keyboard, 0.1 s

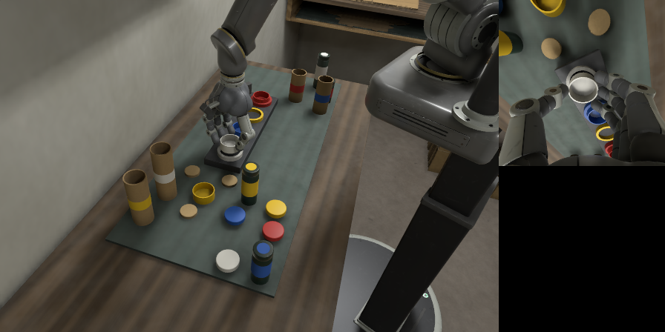R -20 630 815, 0 100 1, -70 -1 72, 52, tips 0 -36 176, 30 30 177, 0 39 179, -30 30 177. Base. Camera 720, 3 67 74, 100 -5 0

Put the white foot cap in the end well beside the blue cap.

> f1 x15
